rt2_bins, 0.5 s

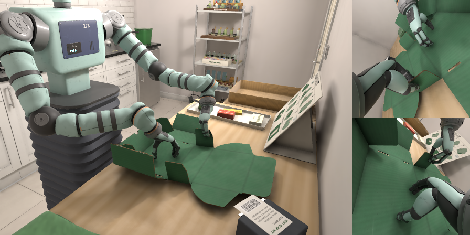R 470 -35 16, -2 -4 -100, 67 74 -4, 60, tips 13 3 104, 18 76 105, 4 75 105. L 578 111 66, 21 1 -98, -21 98 -4, 0, tips 13 -29 104, 18 -39 104, 3 -42 105. Base. Camera 855 -722 528, -40 82 -41, 89 45 2

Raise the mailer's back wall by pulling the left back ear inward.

0 128 129 128 128 128 128 60 128 128 128 128 128 128 128 129 128 94 128 141 130 118 116 255 128 128 128 128 128 128 128 128 128 128 128 128
